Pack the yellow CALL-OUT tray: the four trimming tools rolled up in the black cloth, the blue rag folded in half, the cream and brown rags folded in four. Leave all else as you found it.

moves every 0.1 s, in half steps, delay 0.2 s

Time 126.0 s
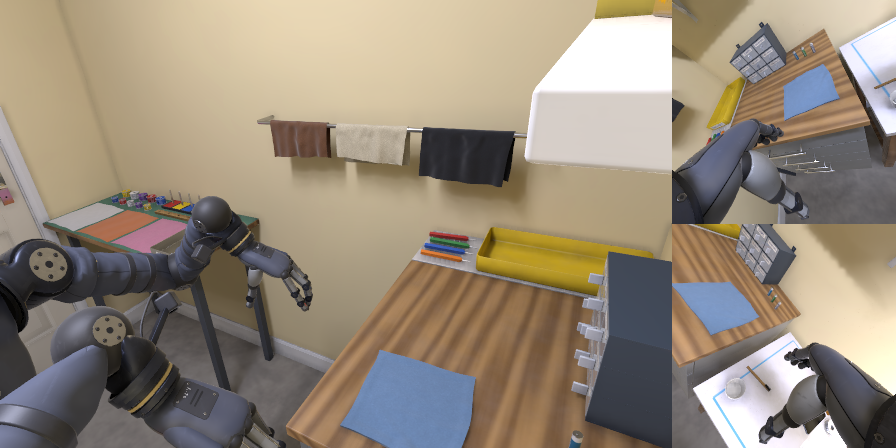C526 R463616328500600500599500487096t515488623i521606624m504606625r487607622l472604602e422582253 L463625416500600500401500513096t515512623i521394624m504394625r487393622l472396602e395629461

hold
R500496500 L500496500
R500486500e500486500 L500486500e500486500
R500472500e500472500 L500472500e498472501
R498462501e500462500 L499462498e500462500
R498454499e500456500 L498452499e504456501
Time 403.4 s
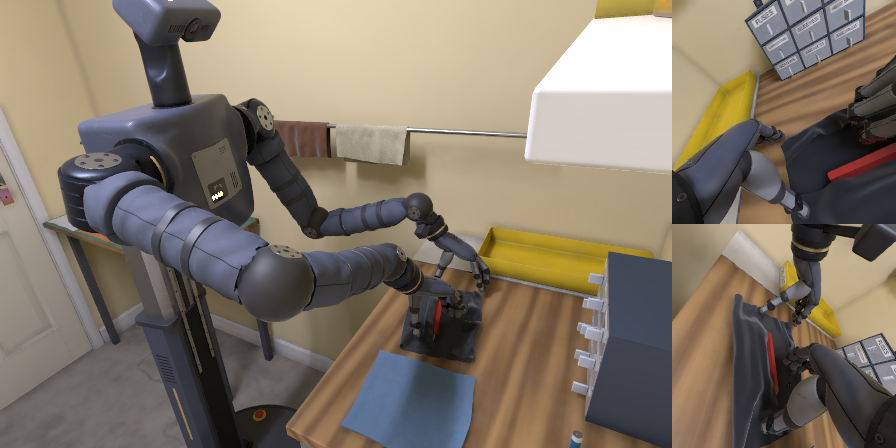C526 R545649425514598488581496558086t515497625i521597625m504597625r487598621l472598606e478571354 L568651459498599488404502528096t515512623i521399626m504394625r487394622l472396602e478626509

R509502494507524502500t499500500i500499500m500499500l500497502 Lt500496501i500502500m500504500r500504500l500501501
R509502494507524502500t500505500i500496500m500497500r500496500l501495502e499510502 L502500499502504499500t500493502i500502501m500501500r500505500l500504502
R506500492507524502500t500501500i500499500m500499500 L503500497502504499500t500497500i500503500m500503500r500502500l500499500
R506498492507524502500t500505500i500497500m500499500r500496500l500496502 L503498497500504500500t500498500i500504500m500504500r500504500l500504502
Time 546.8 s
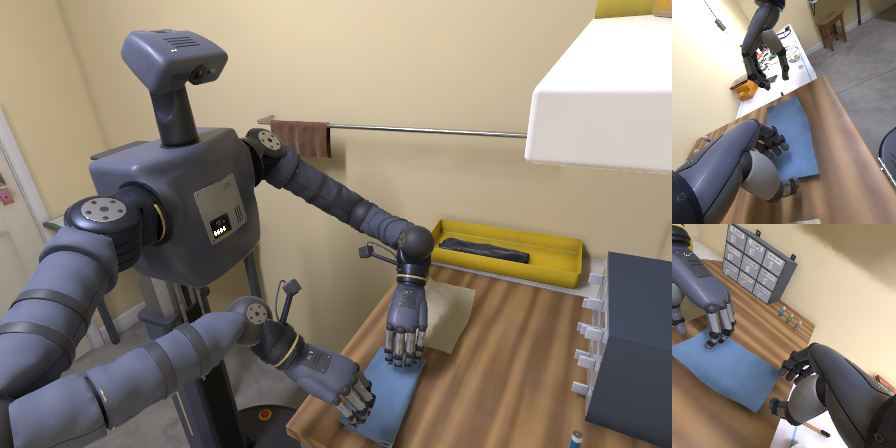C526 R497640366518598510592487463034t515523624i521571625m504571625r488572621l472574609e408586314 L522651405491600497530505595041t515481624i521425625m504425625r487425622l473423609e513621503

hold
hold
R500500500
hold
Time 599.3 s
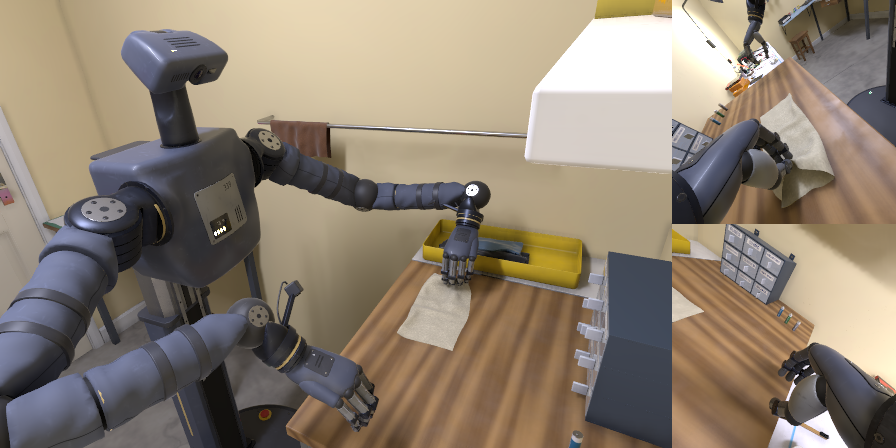C526 R498640365518598510592487463034t515523624i521571625m504571625r488572621l472574609e408585313 L563650463490599496547508588000t515455622i521444625m504446623r488448622l473446609e515613522

L500500500
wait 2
L498506501
L497514503
L495518503502500499500
L495516503
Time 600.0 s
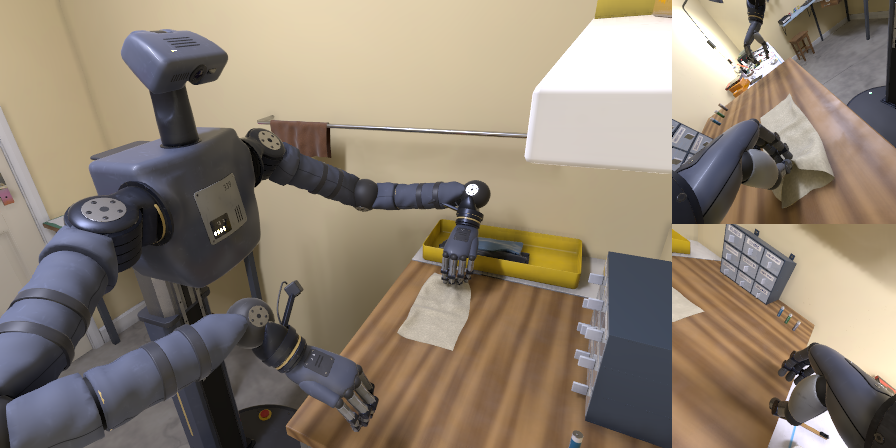C526 R498640365518598510592487463034t515523624i521571625m504571625r488572621l472574609e408585313 L563650463490599496547508588000t515455622i521443625m504446623r488448622l473446609e515613522

L494514502502500499500
L496516501
L496516501502500499500
L497516503t503480491
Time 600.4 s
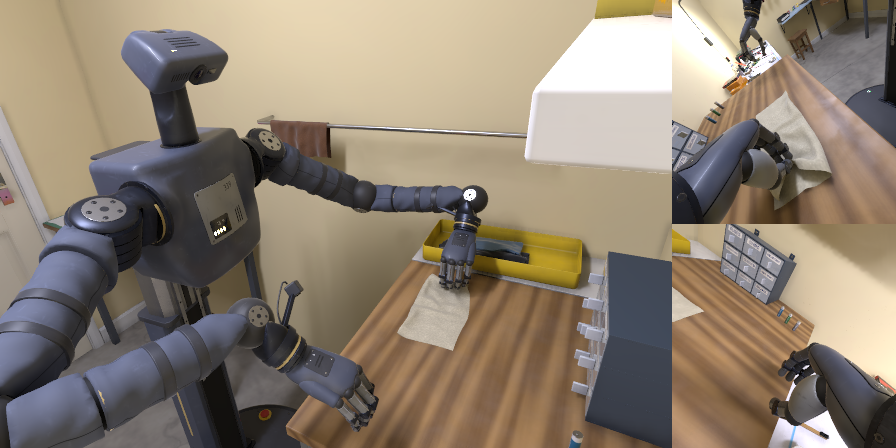C526 R498640365518598510592487463034t515523624i521571625m504571625r488572621l472574609e408585313 L562653464491600498547506588000t515455622i521444625m504446623r488448622l473446609e514614522

Lt502486494i499511496m501502499r500499500l499499500
L501502504t501500500i500504499m500498501r500495500l499495500
L502502506t500509502i500499500m500495501r500493500l500494500
L502500506t500513502i500496500m500493501r500492500l500494500
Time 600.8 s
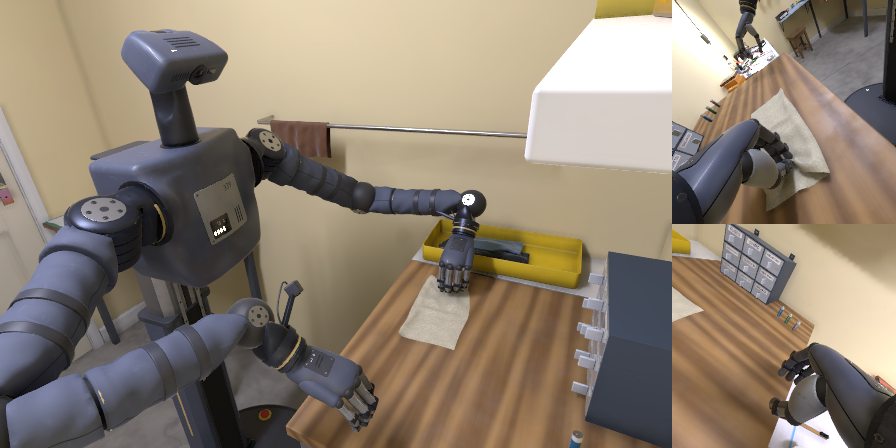C526 R498640365518598510592487463034t515523624i521571625m504571625r488572621l472574609e408585313 L562656465491600498547506588000t515455622i521443625m504446624r488448622l473446609e513615523

L502502506t500513502i500495500m500493501l500494500
L503502505t500509502i500495501m500492502r500495500l500495500
L503502505t500509502m500493502l500496500
L503502505t500511501i500496500m500492501r500495500l500495500
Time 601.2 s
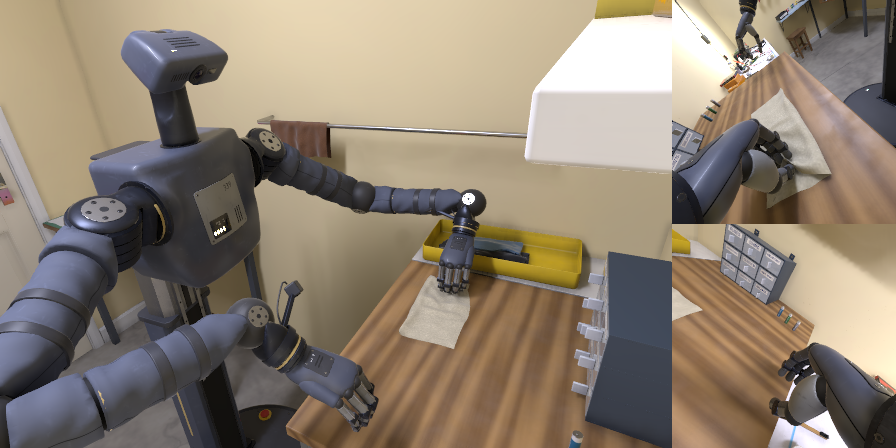C526 R498640365518598510592487463034t515523624i521571625m504571625r488572621l472574609e408585313 L562656465491600498547506588009t515464623i521440625m504440624r488440621l473439609e513615523

L504504507501500498500t500511501r500497500
L504504507t500510501i500497500m500495501r500497500l500497500
L502504506502500499500t500509500i500497500m500496500r500497500l500497500
L502504506t500511500i500496500m500495500r500496500l500496500
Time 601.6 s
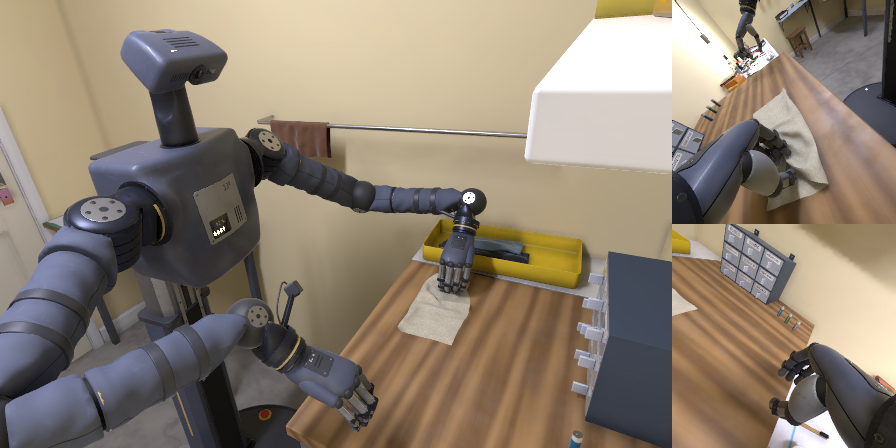C526 R498640365518598510592487463034t515523624i521571625m504571625r488572621l472574609e408585313 L563656466492600499547505588023t515472624i521435625m504432625r488435621l473433609e513614523

L503504505m500495500
L504504507t500510500i500496500m500494500r500496500l500496500
L504504507502500499500i500497500
Lt500508501i500496500m500495500r500496500l500496500
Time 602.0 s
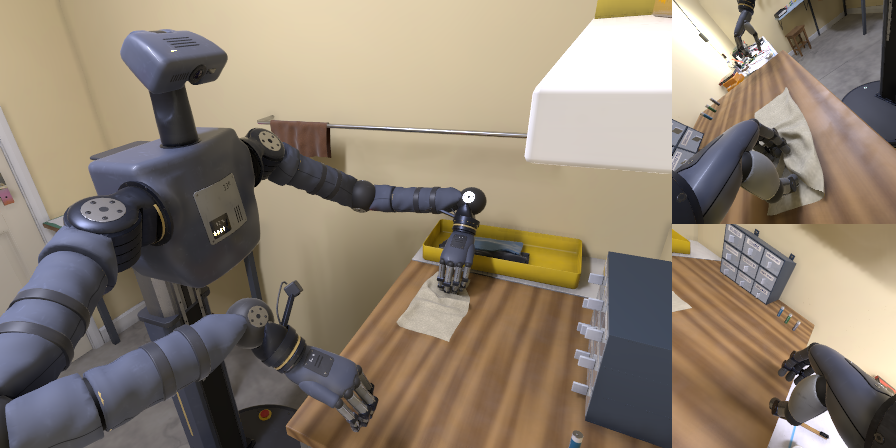C526 R497640365518598510592487463034t515523624i521571625m504571625r488572621l472574609e408585313 L563656467492600500547504588035t515479624i521431625m504427625r487431622l473428609e513614524

L503502505i500497500r500497500
L503502505t500507501i500496500m500496500r500496500l500496500
L503504505t500504500i500497500m499500500r500497500
L502504506t500502500m500502500
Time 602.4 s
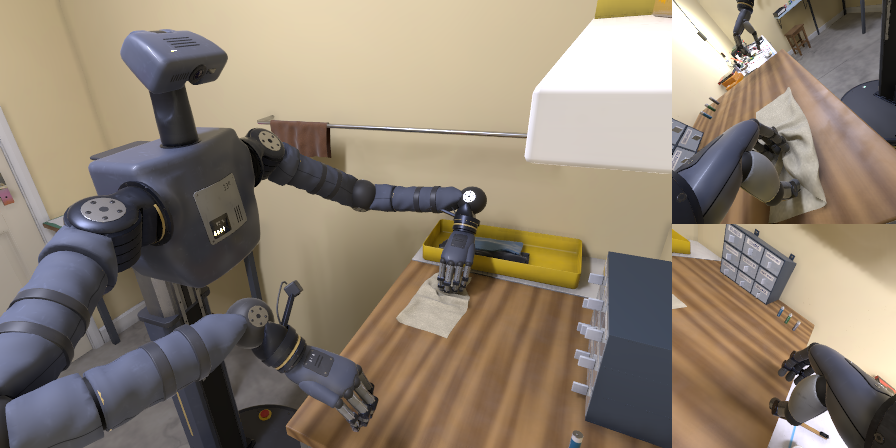C526 R497640365518598510592487463034t515523624i521571625m504571625r488572621l472574609e408585313 L563656468492600500547503588046t515486624i521427625m504422625r487426622l473424609e513614524

L502506506498500501500t500494500i500504500m500502500r500505500l500505500
L501506504495500503500t501483498i500509498m501503499
L501508502493500504500t502474495i500513497m500505499
L500508500493500504500t502479496i500510498m500505499r500503500l500503500
